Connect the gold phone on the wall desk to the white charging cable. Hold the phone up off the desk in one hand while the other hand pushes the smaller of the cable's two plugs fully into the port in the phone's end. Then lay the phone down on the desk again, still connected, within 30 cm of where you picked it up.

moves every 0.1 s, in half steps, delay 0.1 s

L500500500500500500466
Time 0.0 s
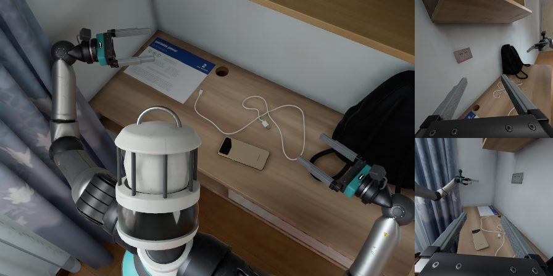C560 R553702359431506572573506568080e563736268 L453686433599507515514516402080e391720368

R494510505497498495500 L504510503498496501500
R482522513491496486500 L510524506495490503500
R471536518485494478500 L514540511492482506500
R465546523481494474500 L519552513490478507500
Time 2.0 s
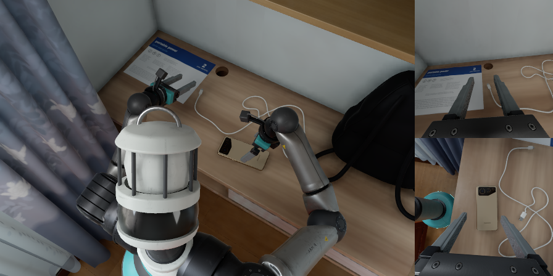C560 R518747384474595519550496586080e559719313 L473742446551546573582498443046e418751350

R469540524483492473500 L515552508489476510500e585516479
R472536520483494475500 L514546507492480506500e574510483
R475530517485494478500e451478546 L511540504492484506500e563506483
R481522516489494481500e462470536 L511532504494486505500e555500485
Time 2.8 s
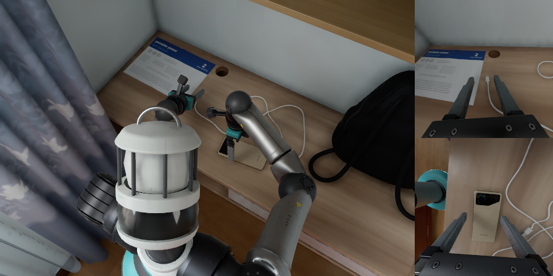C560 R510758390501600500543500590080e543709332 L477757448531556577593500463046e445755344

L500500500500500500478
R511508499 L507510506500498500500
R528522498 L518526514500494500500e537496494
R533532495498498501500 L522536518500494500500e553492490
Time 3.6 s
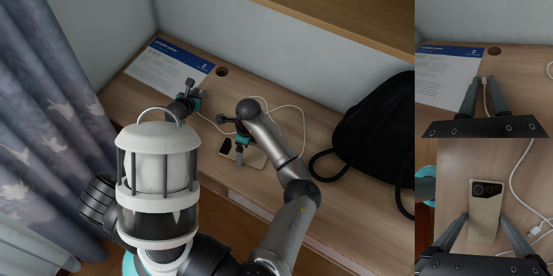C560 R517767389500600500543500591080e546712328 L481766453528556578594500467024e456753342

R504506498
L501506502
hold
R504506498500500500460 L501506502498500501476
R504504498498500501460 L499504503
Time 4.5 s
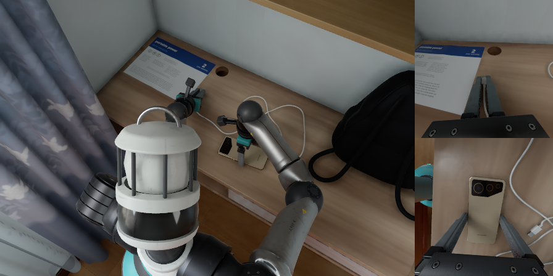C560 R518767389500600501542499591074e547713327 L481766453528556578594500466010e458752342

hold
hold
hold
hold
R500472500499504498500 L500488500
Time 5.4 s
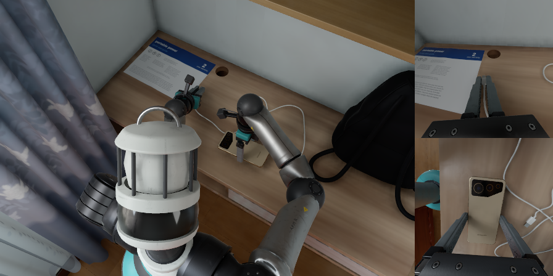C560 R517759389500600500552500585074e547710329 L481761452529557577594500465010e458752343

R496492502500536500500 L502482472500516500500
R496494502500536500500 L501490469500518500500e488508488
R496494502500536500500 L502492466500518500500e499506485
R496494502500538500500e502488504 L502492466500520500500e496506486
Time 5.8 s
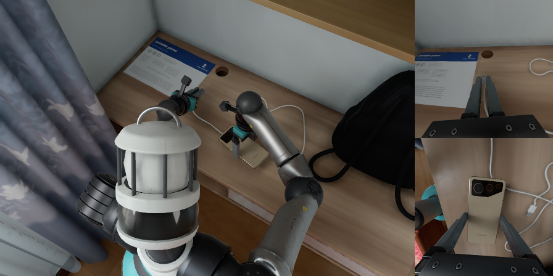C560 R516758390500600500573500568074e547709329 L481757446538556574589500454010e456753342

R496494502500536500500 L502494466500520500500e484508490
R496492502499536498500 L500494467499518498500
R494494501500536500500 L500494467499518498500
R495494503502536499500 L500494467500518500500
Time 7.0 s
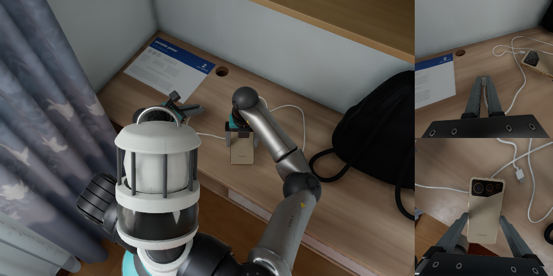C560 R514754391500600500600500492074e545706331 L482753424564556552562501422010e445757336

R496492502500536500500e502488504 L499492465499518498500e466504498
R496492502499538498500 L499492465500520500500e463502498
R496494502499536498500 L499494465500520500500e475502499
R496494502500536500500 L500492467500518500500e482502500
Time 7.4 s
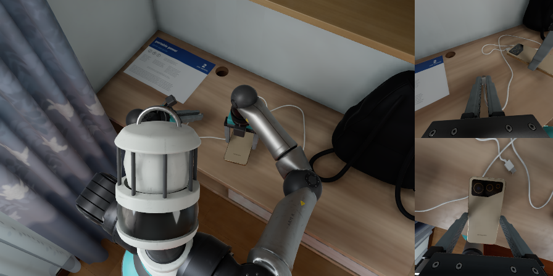C560 R513753391500600500592500462074e545704332 L481751415572556541550500413010e438757336

R496494500500536500500 L501494464500518500500
R494492501501536497500e499492503 L501494464500520500500
R495494503501536497500e502484504 L499494465500520500500
R496494502500536500500 L497494466500518500500e471500500
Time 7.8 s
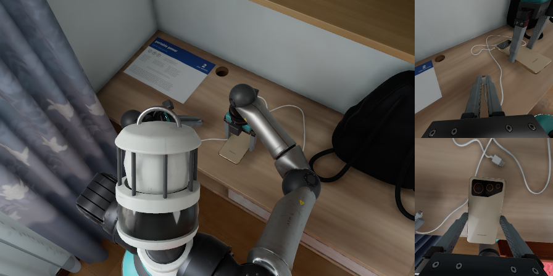C560 R512752391501600501579500438074e545703332 L481750407577557531537501407010e435758336

R498492501500538500500 L497492466500518500500e455498499
R496492500500536500500 L500492467499518498500e450494502
R495494503500536500500 L500494467499518498500e450494502
R496494502500536500500 L499494470500516500500e459494502
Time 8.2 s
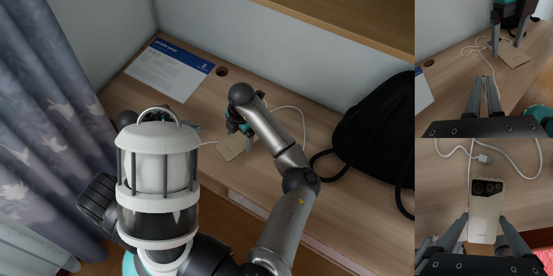C560 R511751392500600501559500419074e544703333 L481748400580556520524500403010e425757336

R496494502499536498500e497490504 L498494472500516500500e468494502
R496494502499536498500e500482504 L499494474500514500500e472494502
R497492504500536500500 L500496476500512500500e474494501
R498492501500534500500 L503496479500512500500e477494502
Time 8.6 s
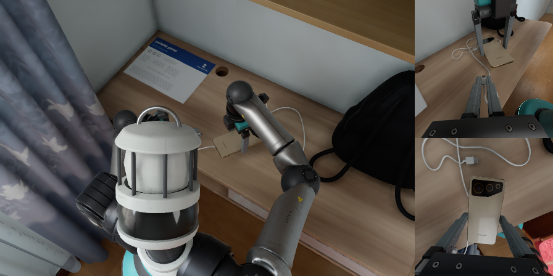C560 R510749392500600500534500406074e544701334 L481747394582557512514501401010e419756336

R498494501500532500500 L507496481499512498500e480494505
R496496502499528498500 L510498484499508498500e489496505
R496496502499524498500 L515498489500506500500e500500504
R498494501500518500500 L515498495
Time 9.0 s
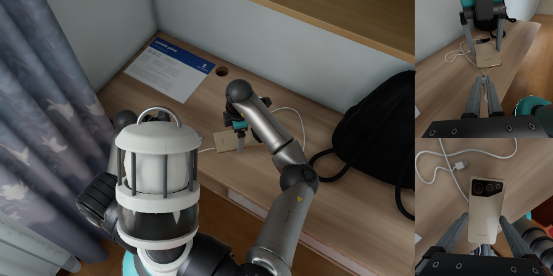C560 R510749392501600500515500401074e543701334 L482747391582556507508500400010e416755337

R500496500500514500500 L515498499
hold
L503500501
hold
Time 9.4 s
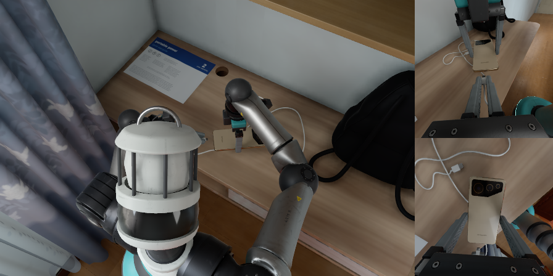C560 R510748392501600500507500400074e543701334 L485746391582556506507500400010e417755338

L500500500
hold
L506502493498500501500
L510502489496500502500
L511502490
L510500498
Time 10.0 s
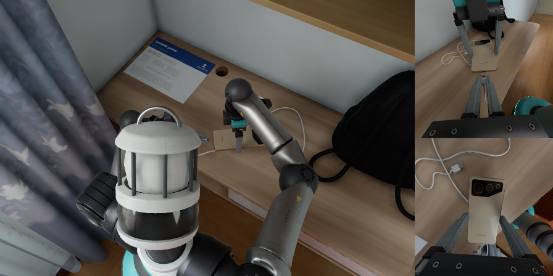C560 R510748392501600500507500400074e543701334 L486747389582557505507499400010e418755338

L507500501
L504500500
hold
hold
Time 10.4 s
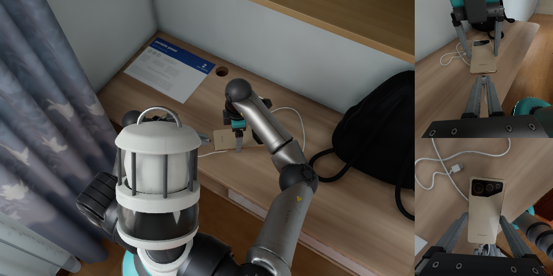C560 R510748392501600500507500400074e543701334 L488747389582557505507499400010e418755338

hold
L503500501
L505498502
L508498503
L509500500
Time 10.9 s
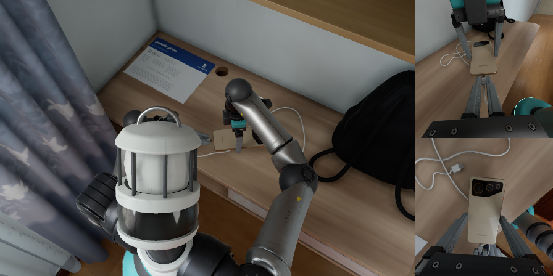C560 R510748392501600500507500400074e543701334 L489747389582557505507499400010e419755338

L511502499499500498500
L512500501500500496500
L514500502
R493498499501500502500 L516500501500500496500
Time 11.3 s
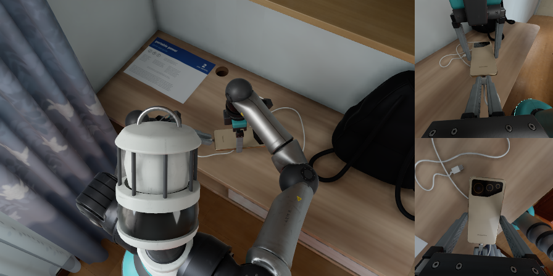C560 R511748393502600500507500400074e543701334 L490747390583556505507499400010e420756338

L518500500502500495500
R488498499 L520498499502502495500
L519498498
L518498500499500494500
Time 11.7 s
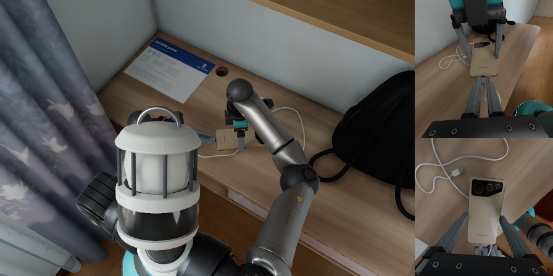C560 R512748393503600500506500400074e543701334 L492747390583555505507499400010e421756338

L517498499
hold
hold
hold
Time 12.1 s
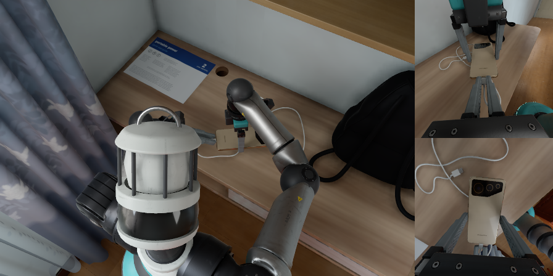C560 R512748393503600500506500400074e543701334 L493747390584554505507499400010e422756338

L504498498500502500500
L497498499501502502500
L492498497500500504500
L488498497500500504500
L488500499
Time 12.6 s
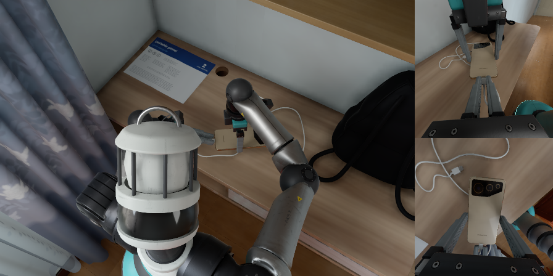C560 R510748392501600500507500400074e543701334 L491747390582557505507499400010e420756339

L488500499499500503500
L493500499499500503500
hold
hold
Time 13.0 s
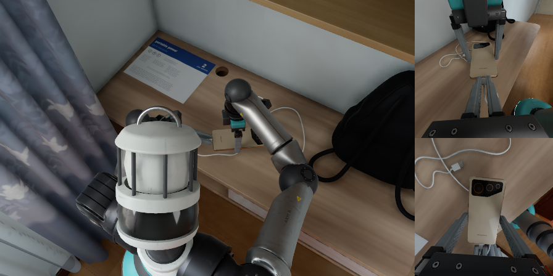C560 R509748392500600500507500400074e543701334 L490746389582557505507499400010e420755339

L500502500500500500520
L504502500
L504500500
hold
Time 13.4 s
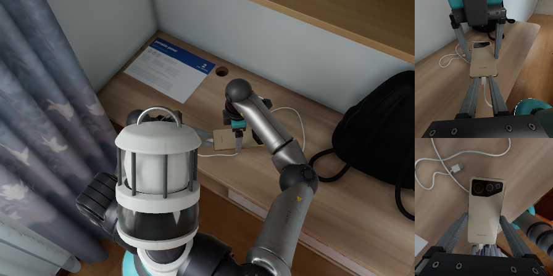C560 R510748392500600500507500400074e543701334 L491747390582557505507499400030e420755339

hold
L500496500
L493480499
R498500501500498500500 L484458499
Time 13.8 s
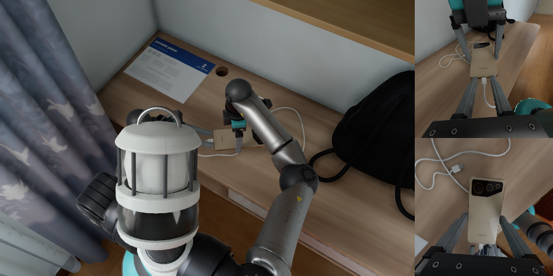C560 R510748392500600500507500400074e543701334 L491746389582557505507499400030e420755340

R495504504500490500500 L475444499e471480536
R492508511500482500500 L468438498e455472541
R489512514500474500500 L463440498e446466539
R485514516500468500500 L466446498e449468533
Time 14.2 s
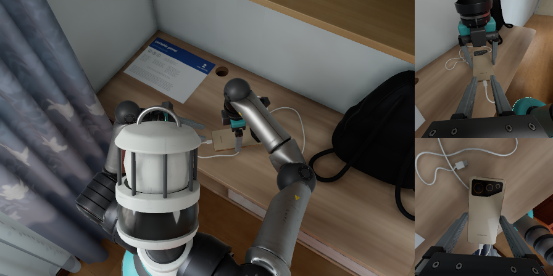C560 R508750394501600500519500402074e540701335 L484732389582558505507499400030e412749349

R484514518500466500500 L471452499501500497500e453468527
R484514518502466499500 L475460499e458470520
R484516518503466501500 L486478498e472480511
R484516518501466502500 L496492500e491492504
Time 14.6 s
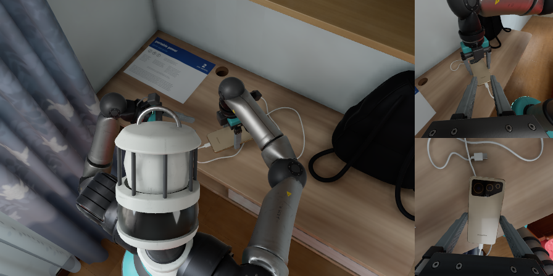C560 R505753398501600501544500410074e535700338 L478724389582557505507499400030e403744353

R486516518500466500500 L500500500
R484514518500466500500
R484514518503466501500
R486514518503468501500
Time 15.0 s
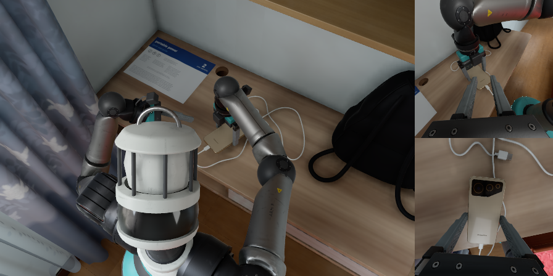C560 R502757402501600500563500422074e530700339 L478724389582557505507499400030e403744353

R488516517500472500500
R488520512500476500500
R491528509502482499500
R497536504500488500500
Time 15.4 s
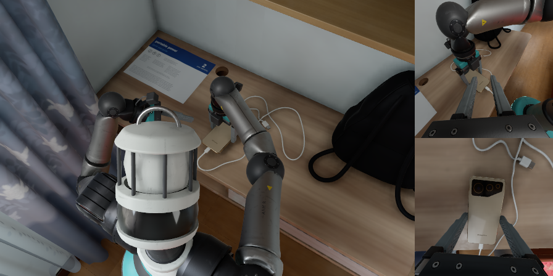C560 R500762405501600501578500437074e523701341 L478724389582557505507499400030e403744353

R497532504
R499524503
R500512500
hold
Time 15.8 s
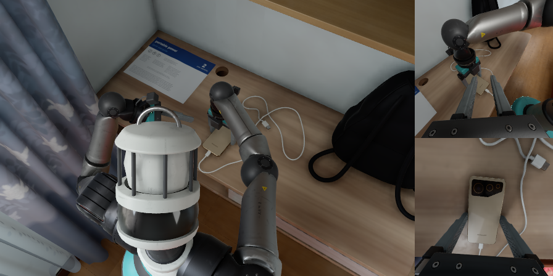C560 R499767406501600502579500439074e521703341 L478724389582557505507499400030e403744353

hold
R501502497498500501510
R501500497
hold
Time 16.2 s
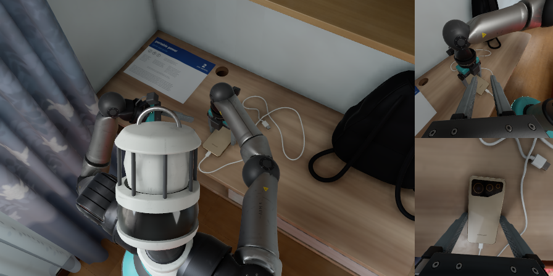C560 R499767406500600502580501439080e521703341 L478724389582557505507499400030e403744353

hold
hold
R500496500
R500476500
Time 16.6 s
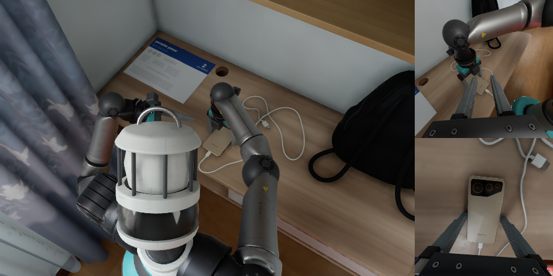C560 R499767405500600501579500439080e521703341 L478724389582557505507499400030e403744353

R500450500
R500430500
R500420500
R500420500
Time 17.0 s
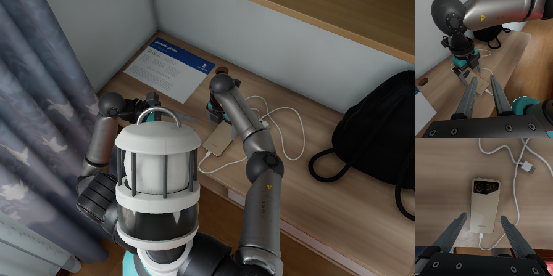C560 R499753405500600501579500439080e524696342 L478724389582557505507499400030e403744353

R500428500
R500438500
R498450501
R500470500
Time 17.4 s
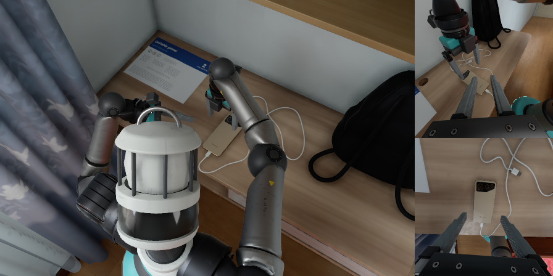C560 R499739405500600501579500439080e524689342 L478724389582557505507499400030e403744353

hold
hold
hold
hold
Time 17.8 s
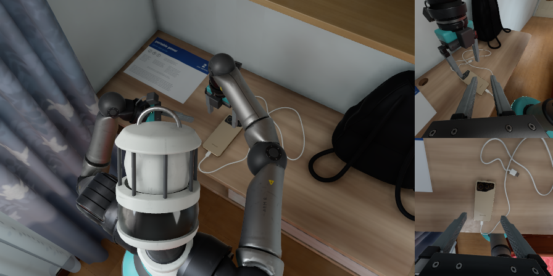C560 R499738405500600501579500439080e524688342 L478724389582557505507499400030e403744353

hold
hold
hold
hold
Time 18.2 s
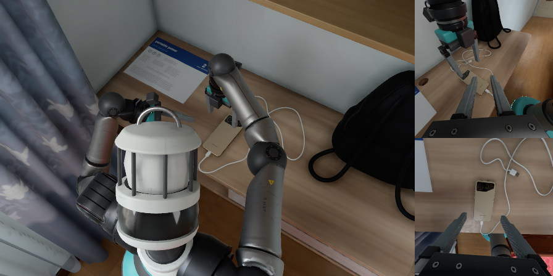C560 R499738405500600501579500439080e524688342 L478724389582557505507499400030e403744353

hold
hold
hold
hold
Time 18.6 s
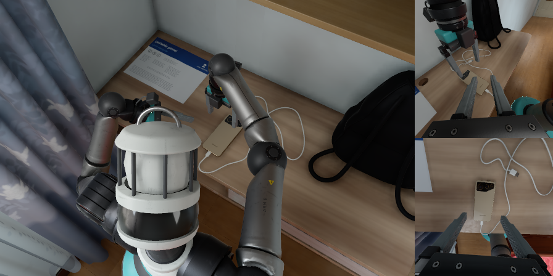C560 R499738405500600501579500439080e524688342 L478724389582557505507499400030e403744353

done
